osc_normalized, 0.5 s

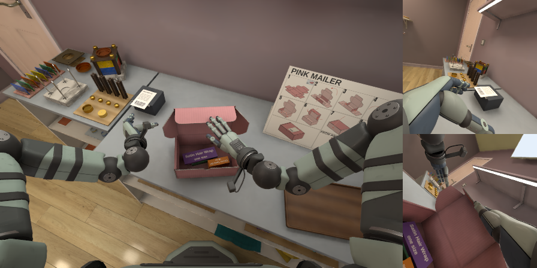R 468 -62 172, 51 27 -81, 67 47 58, 25, tips 46 87 62, 22 120 82, 3 130 85, -16 122 80. L 561 209 184, 84 -33 -42, -37 -93 -1, 81, tips 13 11 103, 18 -89 104, 3 -90 105, -10 -90 103. Base. Head 0 54. Camera 127 0 710, 58 0 -81, 0 -100 0

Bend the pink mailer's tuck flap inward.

[0.032, -0.004, -0.096, -0.022, 0.318, -0.003, 0.39, 0.000, 0.000, 0.000, 0.000, 0.000, 0.000, 0.002, -0.008, 0.004, 0.007, 0.006, -0.014, 0.000, 0.001, -0.001, 0.000, 0.000, 0.000, -1.00, 0.000, 0.000, 0.000, 0.000, 0.000, 0.000, 0.000, 0.000, 0.000, 0.000, 0.000, 0.000, 0.000, 0.000, 0.000, 0.000, 0.000]
